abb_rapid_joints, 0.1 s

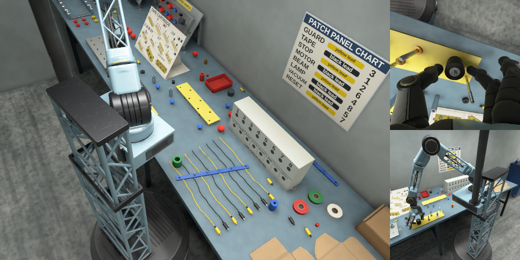R joints -63 48 -4 110 8 22 -39, 364 533 69, 0 0 -100, -4 100 0, 55, tips 0 -40 176, 30 103 171, 0 38 178, -30 106 171. Torso joints 673. Base. Camera -343 -671 1228, 49 43 -76, 71 -70 6
MoveAbsJ [-63.3,47.8,-3.8,110.1,7.9,22.1,-38.7], vmax, fine, tool0;
g_MoveTo 55.0;
Set_thumb [0.0,-40.1,175.7];
Set_index [30.3,103.5,171.3];
Set_middle [0.0,38.2,178.3];
Set_ring [-30.3,105.7,171.1];
Set_torso [673.1];
Set_base [0.0,0.0,0.0];

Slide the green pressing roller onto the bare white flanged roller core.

g_MoveTo 60.6;
Set_thumb [0.0,-42.5,175.7];
Set_index [30.3,118.7,162.2];
Set_middle [0.0,40.5,178.2];
Set_ring [-30.3,120.7,161.1];
